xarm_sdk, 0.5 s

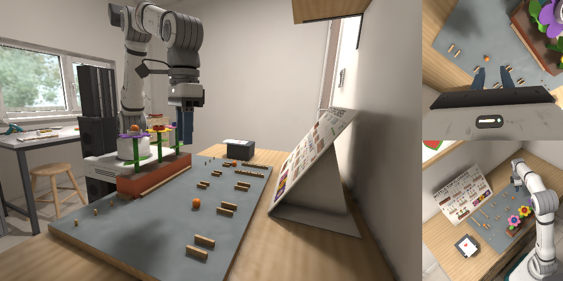R 511 -280 191, 0 0 -100, -76 64 0, 34. Camera 748 -665 281, -39 90 -21, 91 40 2
arm.set_servo_cartesian([510.7, -279.9, 191.4, 179.7, 0.0, -130.1])
arm.set_gripper_position(261)

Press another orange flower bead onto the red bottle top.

arm.set_servo_cartesian([543.7, -281.7, 90.6, 180.4, 0.2, -135.9])
